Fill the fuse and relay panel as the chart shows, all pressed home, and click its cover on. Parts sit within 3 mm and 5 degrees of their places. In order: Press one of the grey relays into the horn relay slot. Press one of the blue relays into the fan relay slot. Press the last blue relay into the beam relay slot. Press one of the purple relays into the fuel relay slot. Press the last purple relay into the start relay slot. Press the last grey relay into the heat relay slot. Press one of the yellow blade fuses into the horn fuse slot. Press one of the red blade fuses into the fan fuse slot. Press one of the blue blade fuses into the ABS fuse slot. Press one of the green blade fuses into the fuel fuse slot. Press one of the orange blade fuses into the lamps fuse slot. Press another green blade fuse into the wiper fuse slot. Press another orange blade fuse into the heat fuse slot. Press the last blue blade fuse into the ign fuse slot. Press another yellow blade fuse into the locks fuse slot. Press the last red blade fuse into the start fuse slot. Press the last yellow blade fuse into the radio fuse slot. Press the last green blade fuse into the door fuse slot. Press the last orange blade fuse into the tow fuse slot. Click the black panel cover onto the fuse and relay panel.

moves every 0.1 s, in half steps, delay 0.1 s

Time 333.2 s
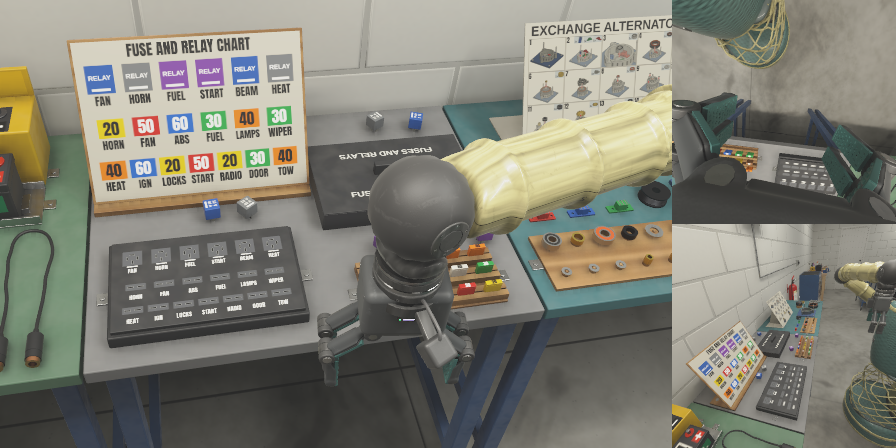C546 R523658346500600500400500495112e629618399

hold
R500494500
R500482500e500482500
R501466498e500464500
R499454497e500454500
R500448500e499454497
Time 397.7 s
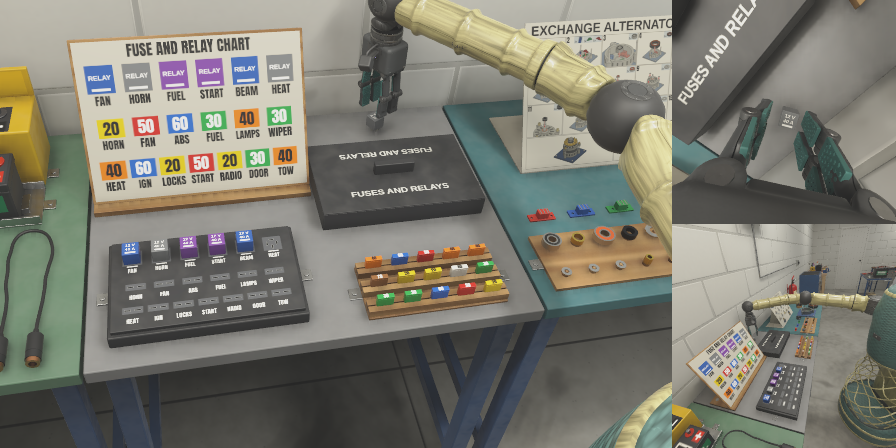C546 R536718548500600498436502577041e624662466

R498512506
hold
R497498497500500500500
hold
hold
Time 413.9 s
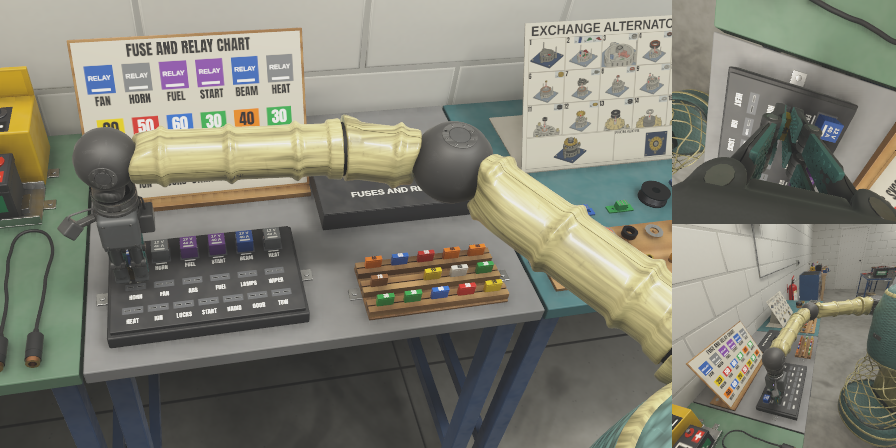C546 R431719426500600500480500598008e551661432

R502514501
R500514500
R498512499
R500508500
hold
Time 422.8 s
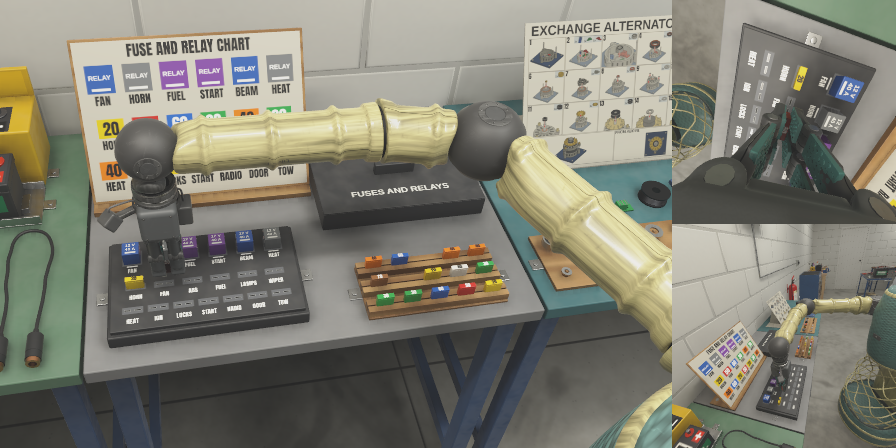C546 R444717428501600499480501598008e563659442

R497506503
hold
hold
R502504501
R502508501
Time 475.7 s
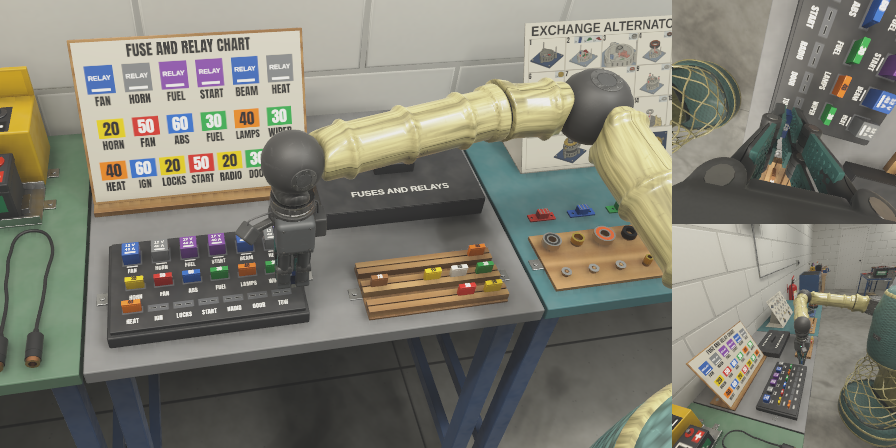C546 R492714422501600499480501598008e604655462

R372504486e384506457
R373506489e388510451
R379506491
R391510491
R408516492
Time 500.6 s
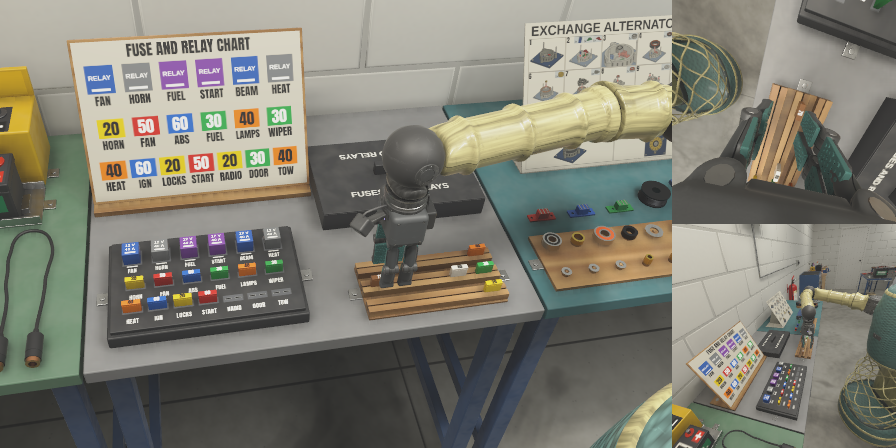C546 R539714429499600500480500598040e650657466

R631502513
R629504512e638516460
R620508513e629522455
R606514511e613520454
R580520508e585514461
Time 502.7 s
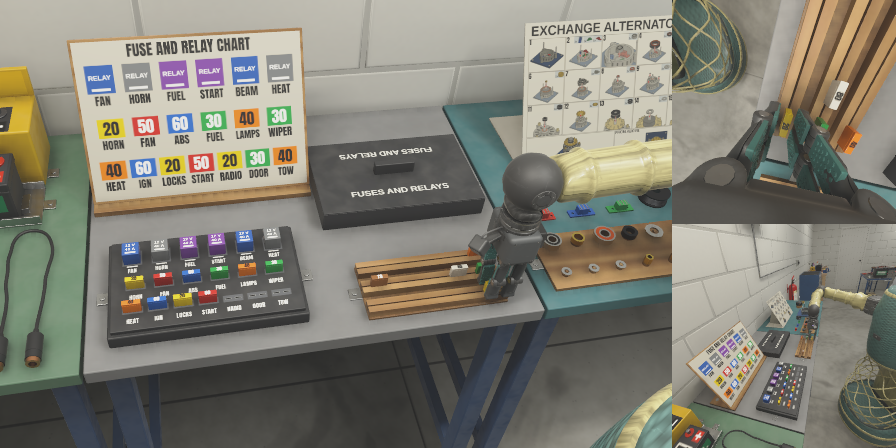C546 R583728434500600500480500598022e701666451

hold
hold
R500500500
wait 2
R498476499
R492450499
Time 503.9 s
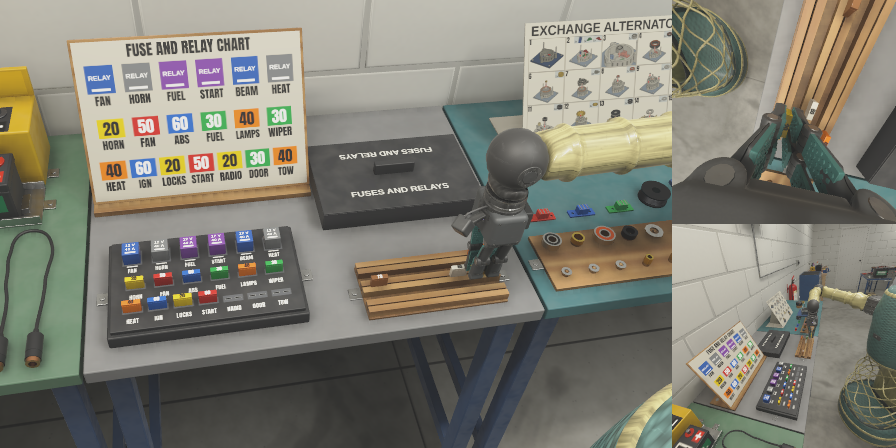C546 R571716433500600499480501598008e688661457

R375492487e365488537
R378500486
R377500488
R377500488e371494513
R377500488e375498506
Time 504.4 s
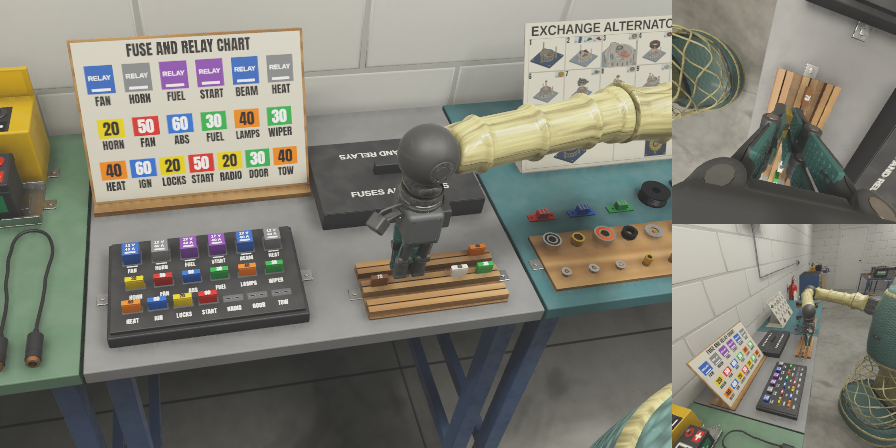C546 R539714429501600499480501598008e652657466

R375502487e374500499
R377502488
R379500489
R377500488
R379504489e389502477
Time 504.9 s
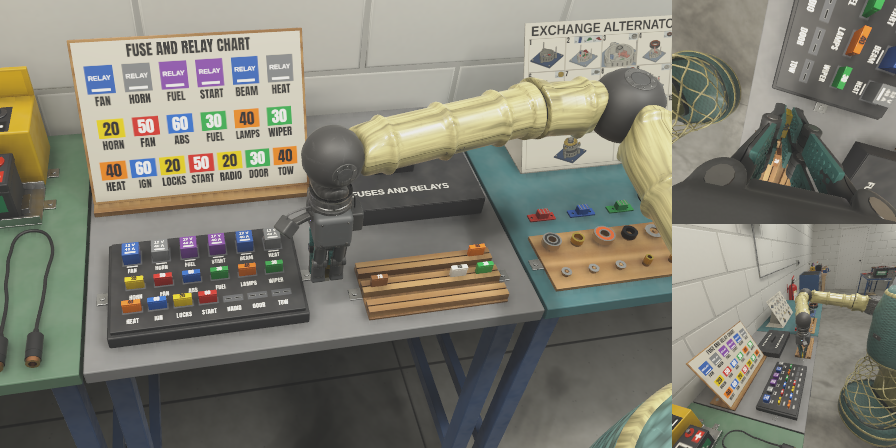C546 R506714426501600499480501598008e618656465

R383508490e391512474
R398512491
R416514493
R442522495
R466526499
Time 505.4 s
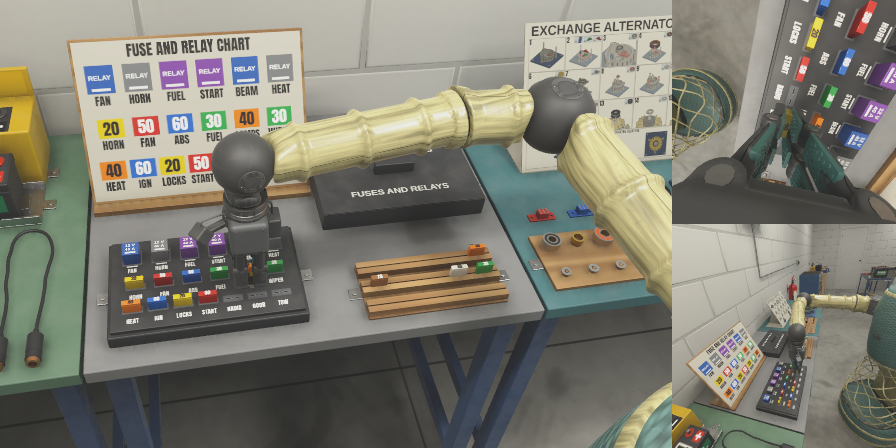C546 R477716422501600499480501598008e591657457

R487518502
R496506501
hold
hold
R502504501
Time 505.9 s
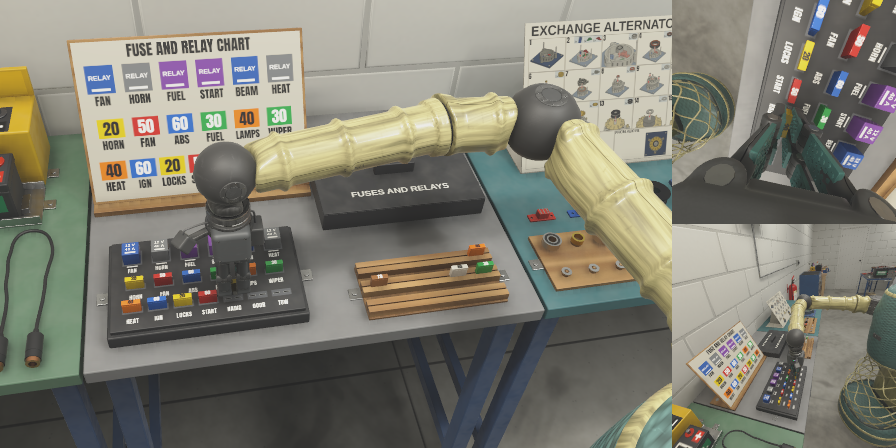C546 R472719422500600500480500598008e587659456

R504508501
R504512501
R502512501
R501512498
R501512498
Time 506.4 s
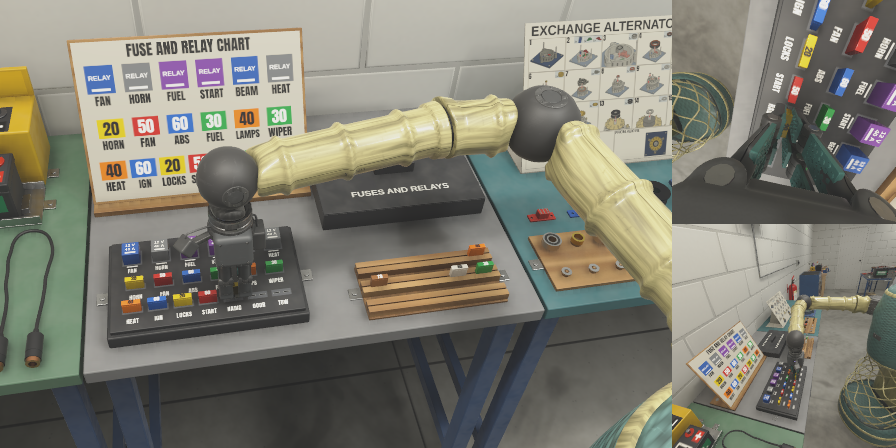C546 R473722422500600500480500598008e587660456

hold
hold
hold
R500522500
R500536500
R500540500
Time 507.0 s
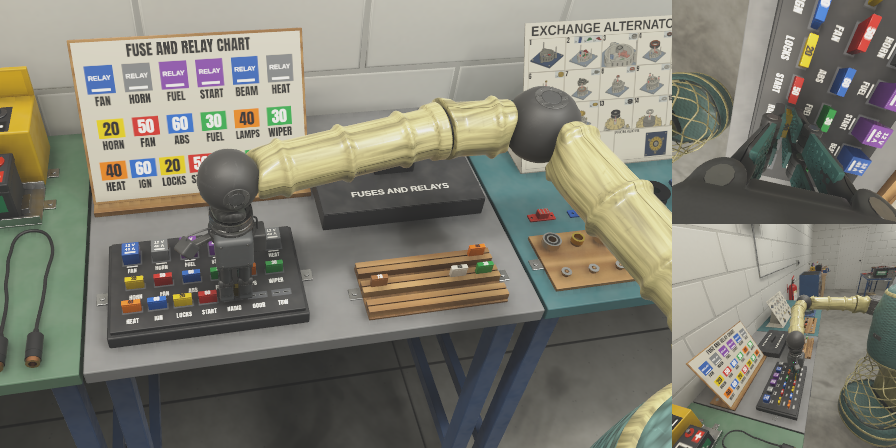C546 R473723422500600500480500598008e588661456

R500546500
R500546500
hold
R500526500e502516501
R500510500e502508501
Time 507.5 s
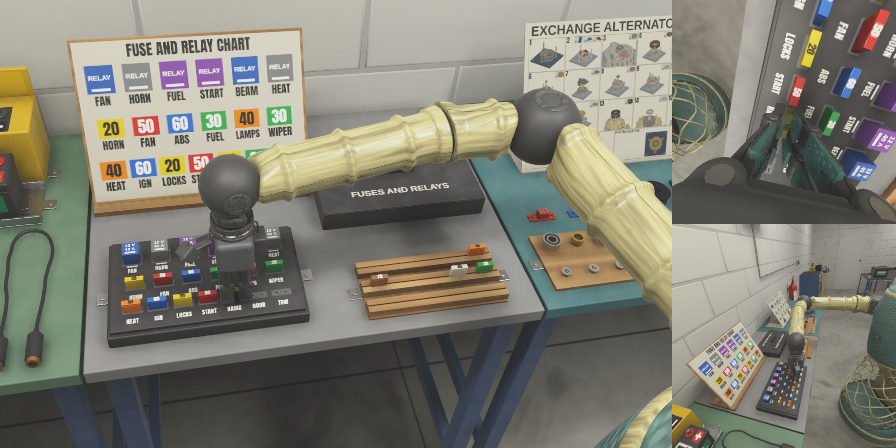C546 R473725422499600500480500598008e587661456

R500502500499500497500e502502501
R500498500e500496500
R500496500e498498499
hold
hold
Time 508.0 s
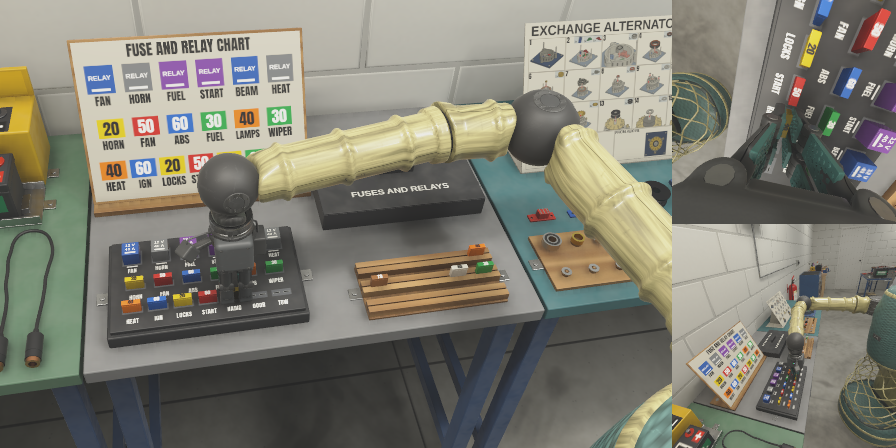C546 R473725422500600499480501598008e588662457

hold
R500496500501500498514
hold
hold
hold
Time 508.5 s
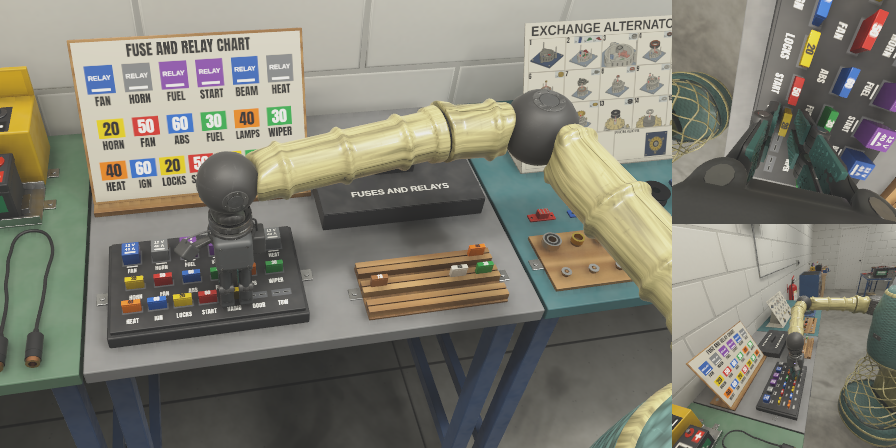C546 R473724422501600499480501598022e587662456

R500498500
R503478499
R506460500
R528456505
R556464510500500500518
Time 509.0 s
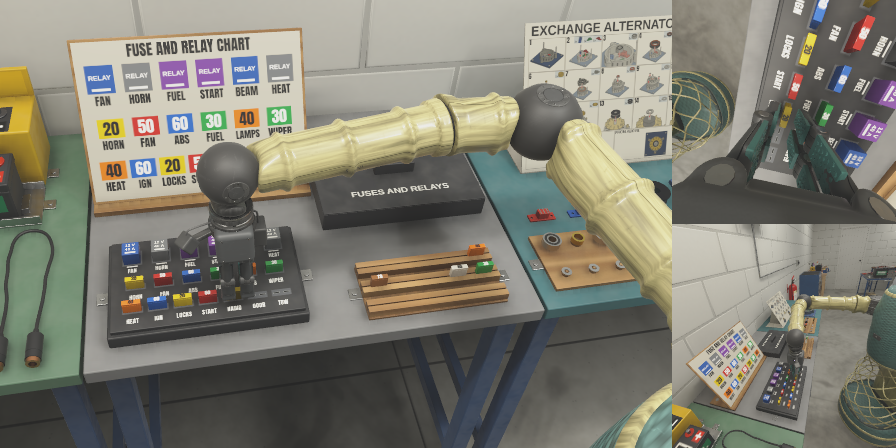C546 R473720423501600500480501598022e588659456

R587476517e583494528
R609484522
R619492523
R618496521
R621500522e625504519
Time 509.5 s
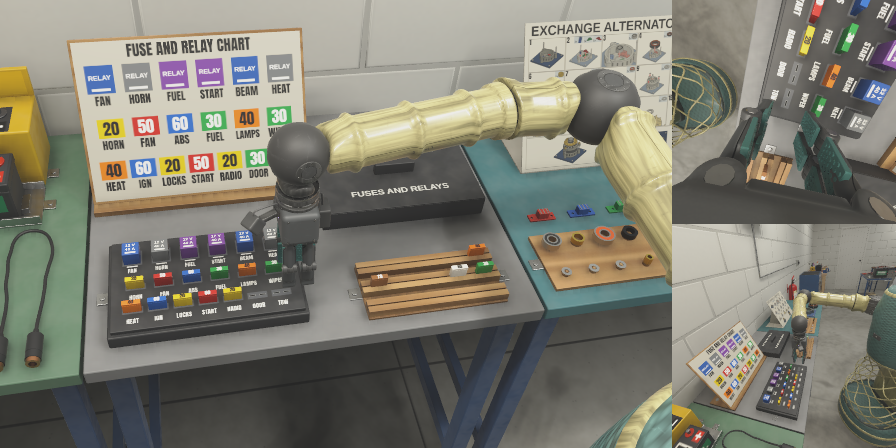C546 R500714428500600500480500598040e611656463

R623502523e626508513
R621502524e625506506
R619500523e626504501
R619500521e628510495
R621500522e625510487
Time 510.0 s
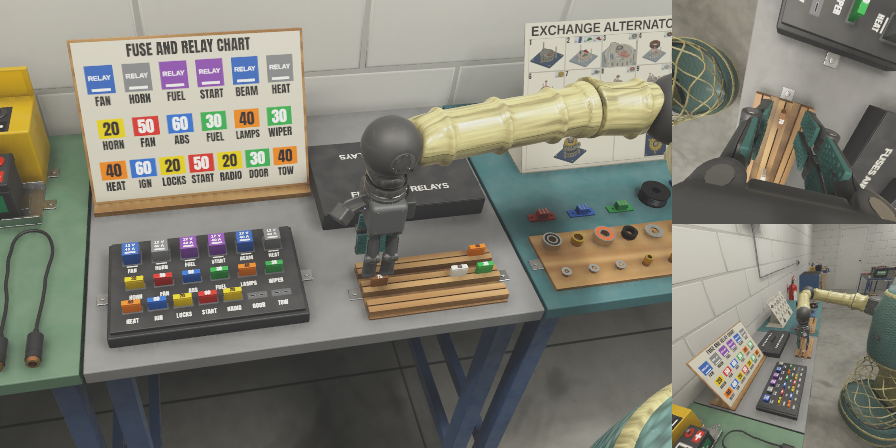C546 R532714434500600500480500598040e644657467

R623502525e632508479
R619502523e630508472
R619504523e628514465
R613506521e621518461
R601512519
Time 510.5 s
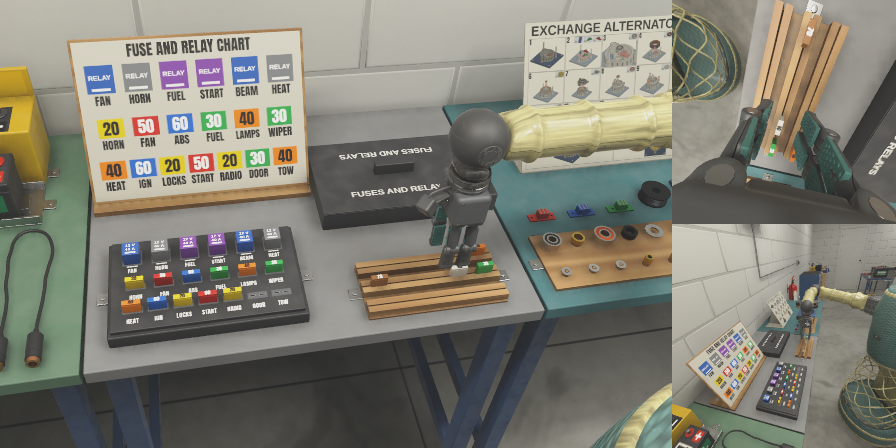C546 R564714441500600500480500598040e679660461

R583516516
R558522511
R532526505
R514518503
hold
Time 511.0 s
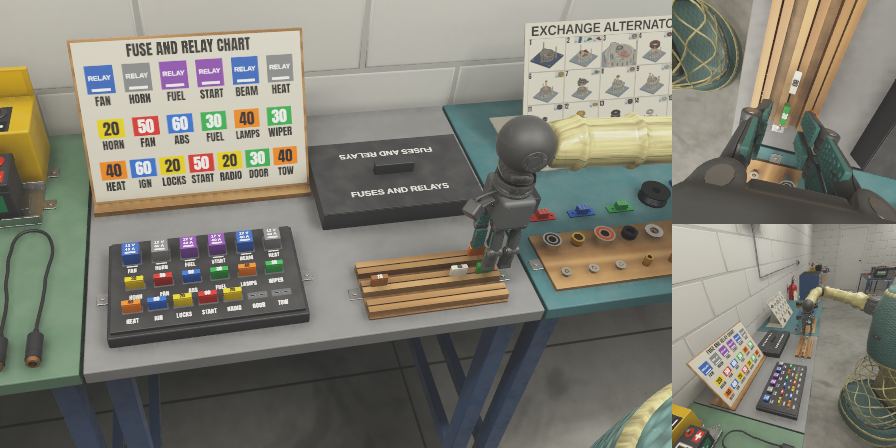C546 R580720444500600499480501598040e699664452

hold
hold
R499514497500500500482
R499530497
R500534500
R500530500
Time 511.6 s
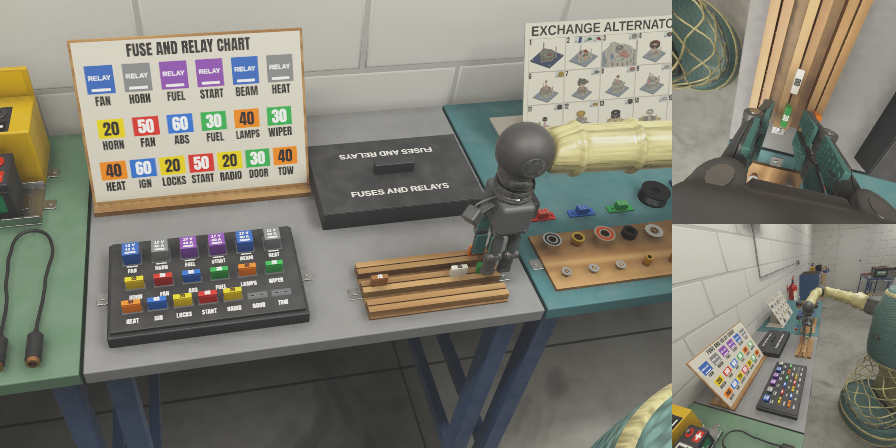C546 R581723444501600499480501598028e700665452

R498522499
R499514497
hold
hold
R500498500500500500478
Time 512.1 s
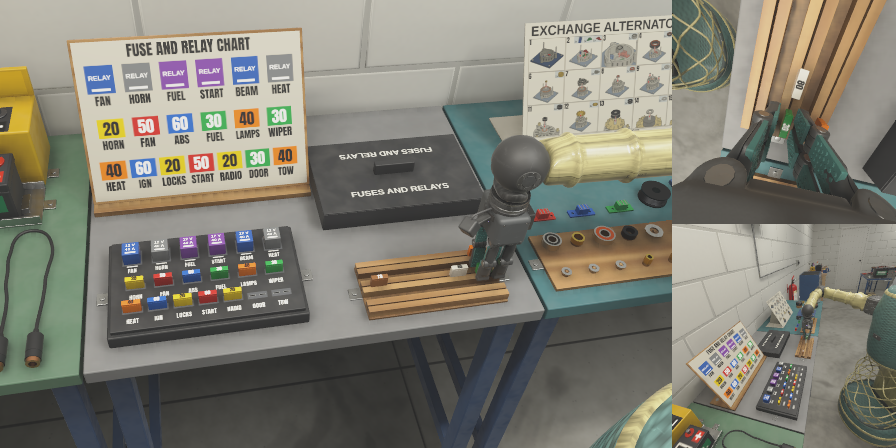C546 R580728444501600499480501598022e700666452

hold
hold
hold
hold
hold
R497474497
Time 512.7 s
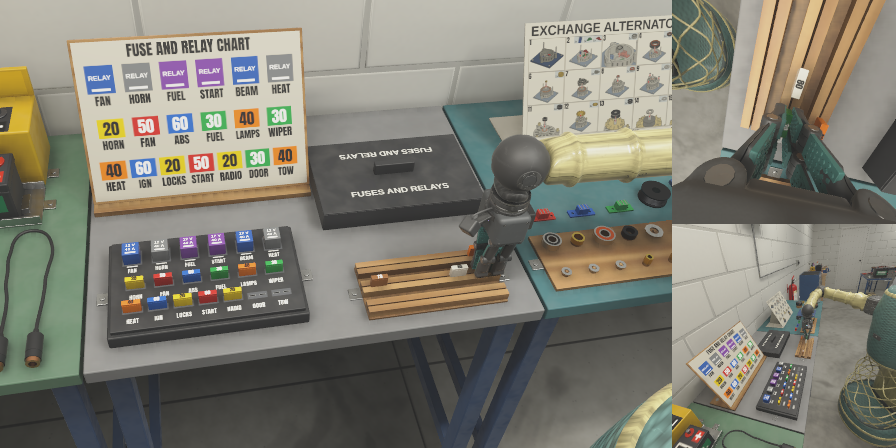C546 R581728444501600499480501598008e700666452

R491448495
R469436485e465480516
R441444474e435482531
R412460462e401480543
R392476451e381478546
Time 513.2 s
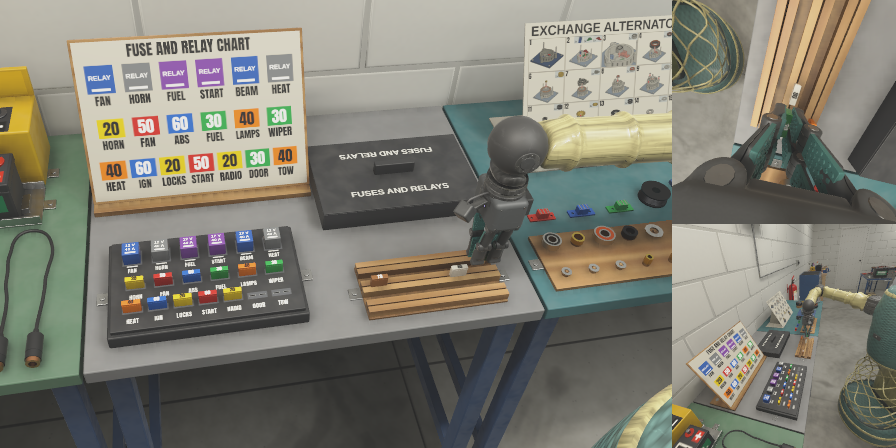C546 R574717441501600499480501598008e693662455

R384490448e370482542
R382498450e368484536
R379500457e364490528
R377500465e365492520
R376500473e372492511
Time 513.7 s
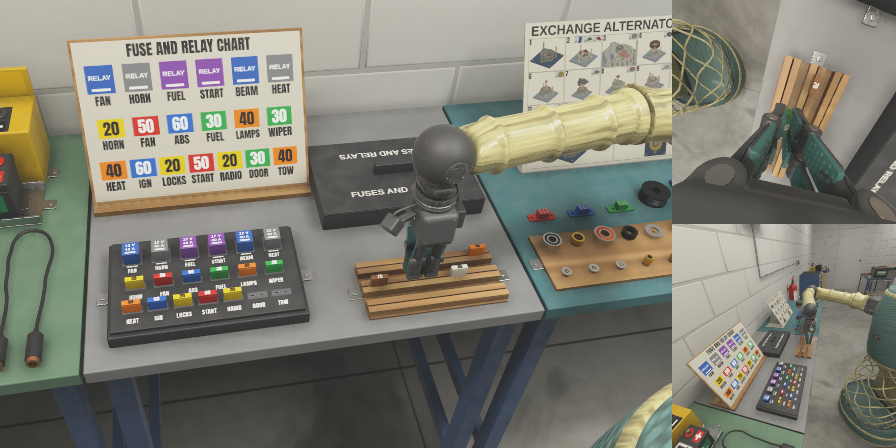C546 R544714428502600499480501598008e657658465

R374500479e374492504
R372500486e374496498
R371500494501500503500e374502491
R373502501
R378506505
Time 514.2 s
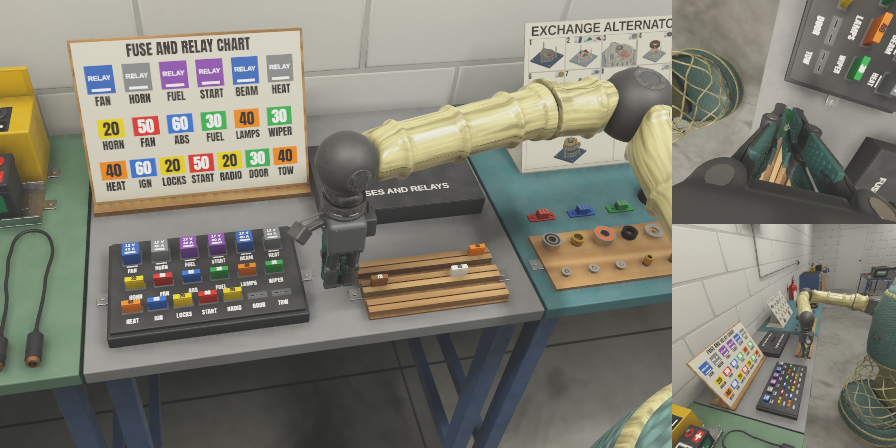C546 R510714423502600499480501598008e622656465

R392510508
R411516508
R439522507
R465526505
R486518504
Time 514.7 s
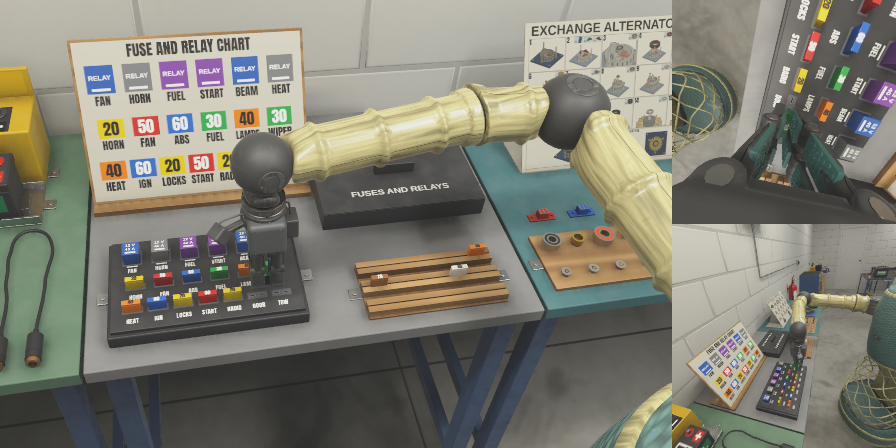C546 R484717424502600499480501598008e598657460

R497506503
Re504506501
hold
hold
R502504501
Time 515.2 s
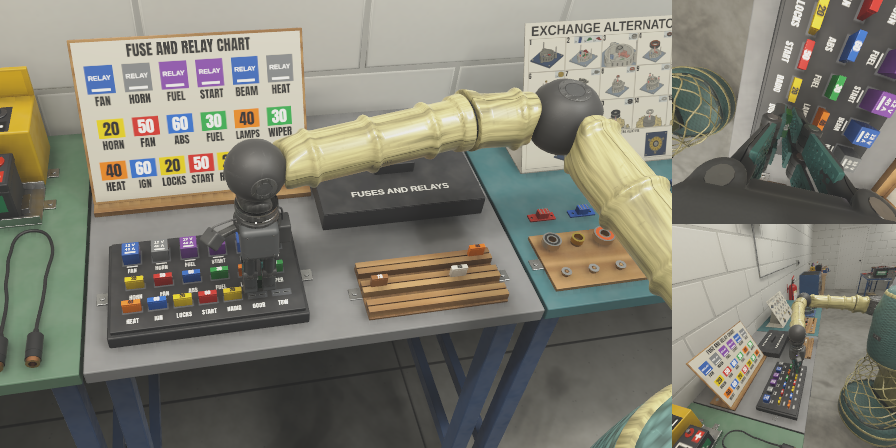C546 R482719424501600500480501598008e596659460

R503508499
R502512501
R502514501
R500514500
R500512500
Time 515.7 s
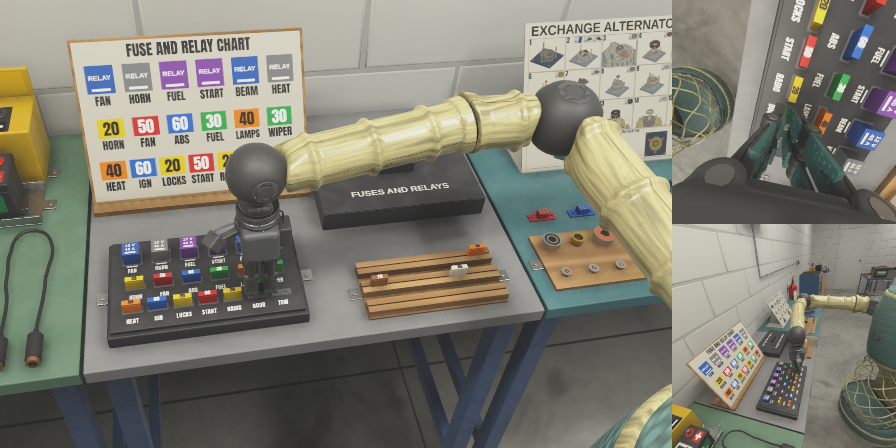C546 R482722424501600500480501598008e597660460

R501508498
hold
hold
R500522500
R500536500
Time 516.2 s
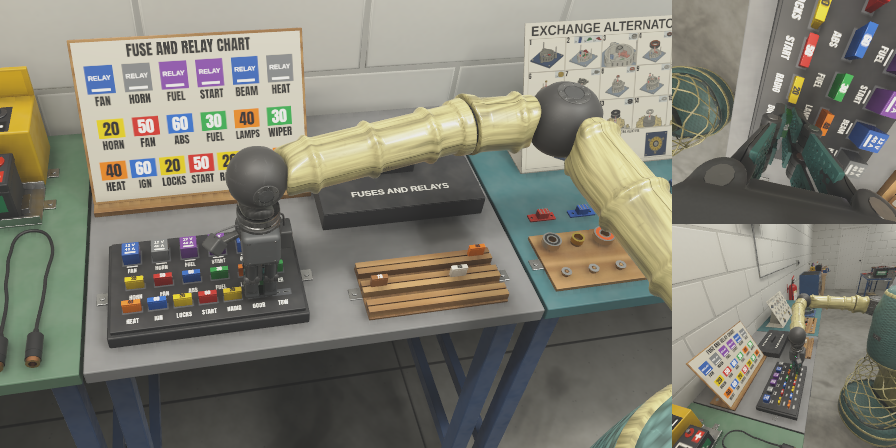C546 R483723424500600500480500598008e597660460

R500540500
R500542500
R500542500
hold
R500526500e499522502
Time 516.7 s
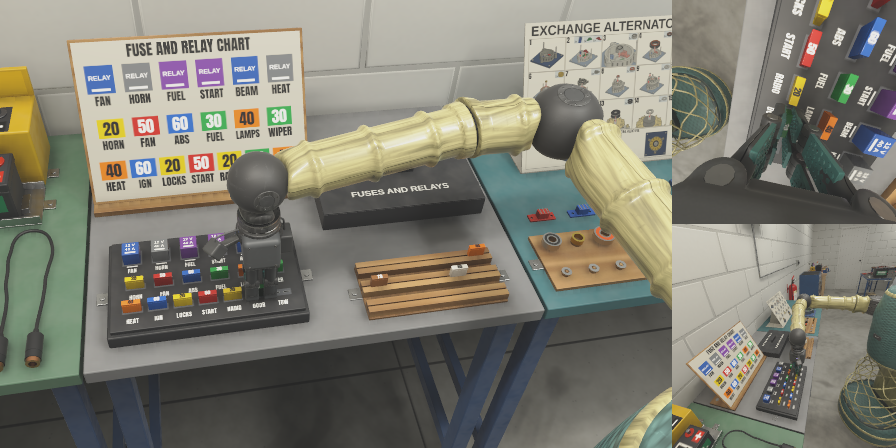C546 R483725424500600500480500598008e597661460

R500510500e502512501
R500502500
R500498500
R500496500
hold
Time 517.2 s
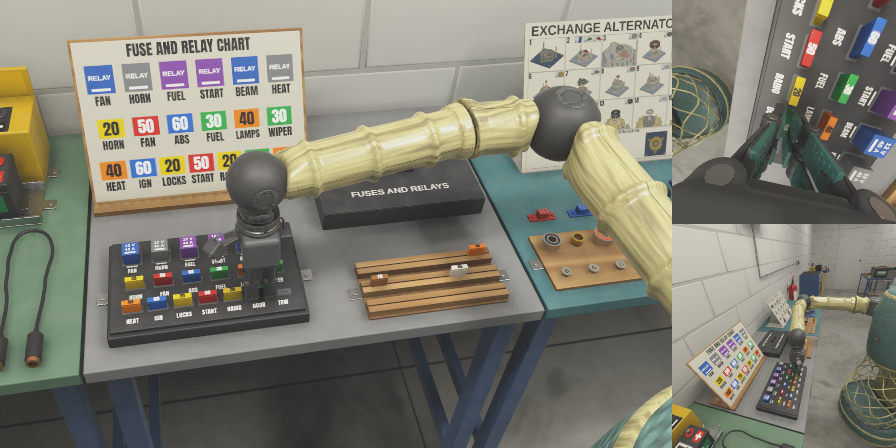C546 R483725424500600499480501598008e597662460

hold
hold
R500496500500500500514
hold
hold
hold
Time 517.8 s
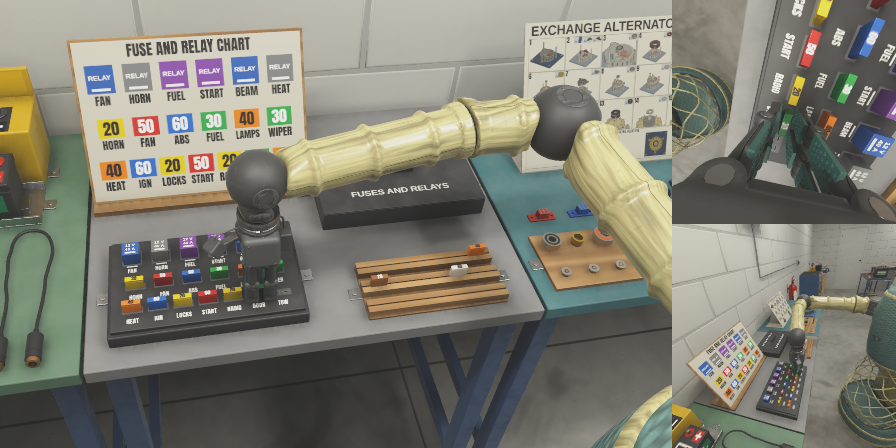C546 R483724424500600499480501598022e597662460

R501490498
R501468498
R518454504
R544460513
R576470526500500500518
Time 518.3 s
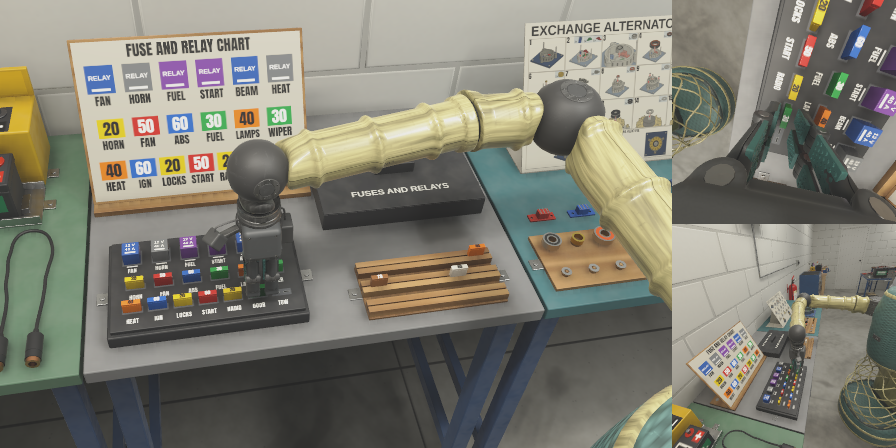C546 R484719424500600499480501598022e598658460

R599482531e600498523
R614490532e615504522
R619496534e619506517
R619498536e625502511
R621500537e623506504
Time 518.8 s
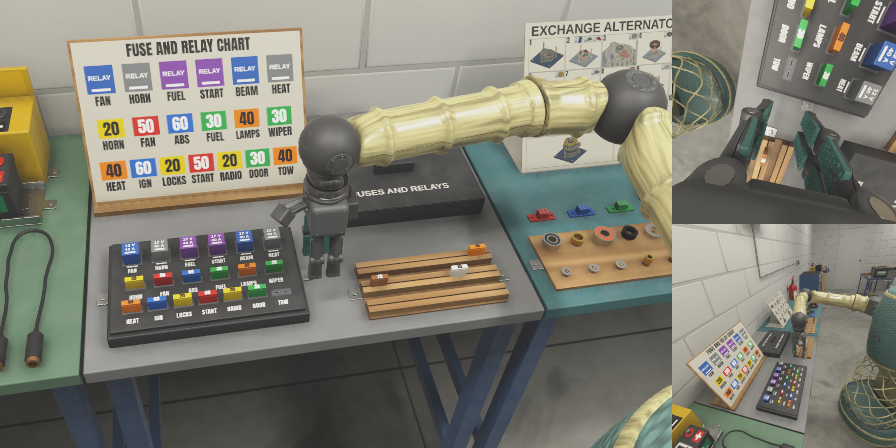C546 R510714433500600500480500598040e626657466

R623500537e630508497
R623500537e630508491
R621500535e630512485
R621500535
R619504536
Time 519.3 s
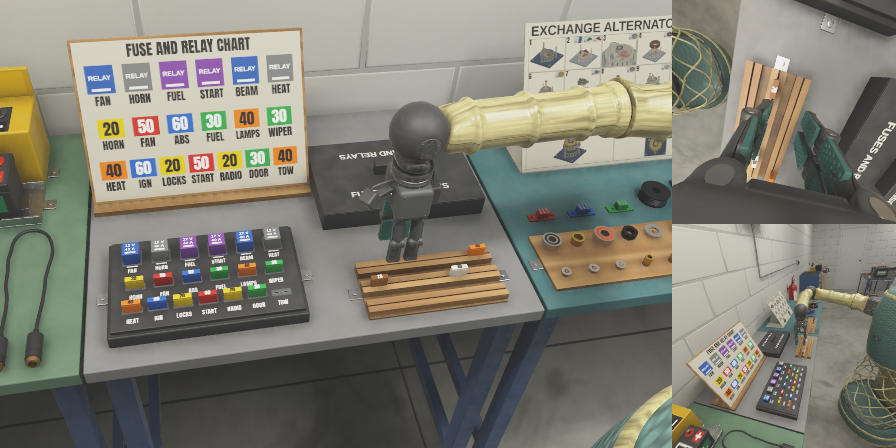C546 R542714443500600500480500598040e660659465

R619506536
R611508533
R596512528e595518462
R571520520e569524471
R544528513e542518481
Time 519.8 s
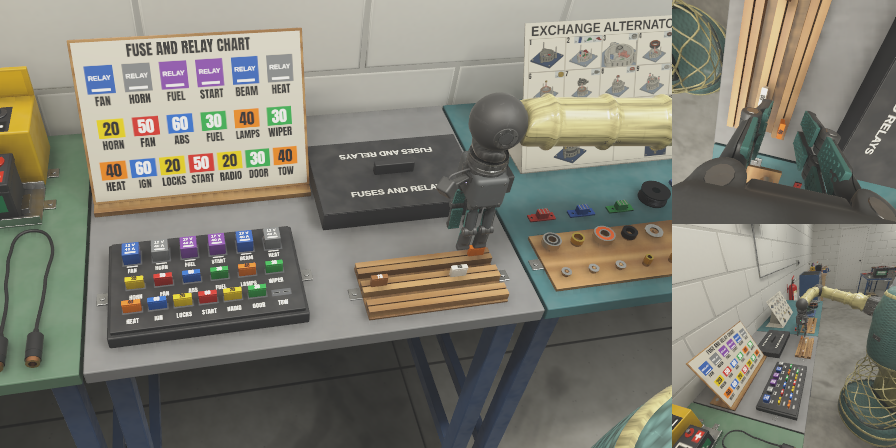C546 R572716452499600499480501598040e692662456

R523524508501500498500
hold
hold
hold
hold
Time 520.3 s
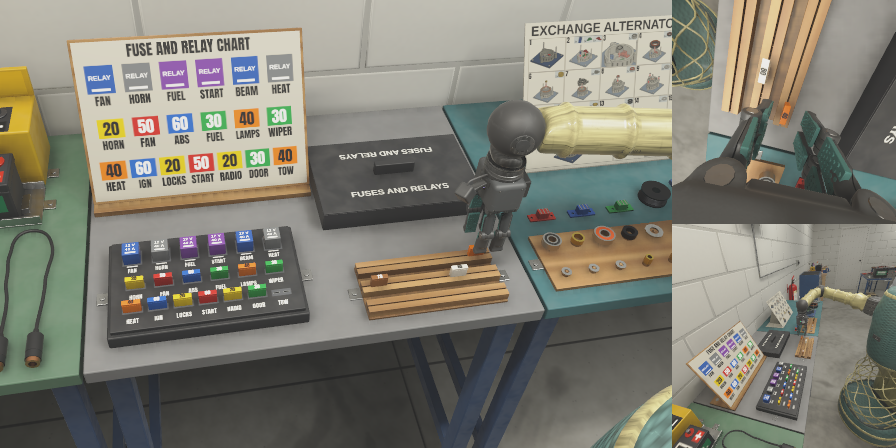C546 R578720455500600499480501598040e698665453

hold
R501514498500500500482
R499528497
R499534497
R498532499
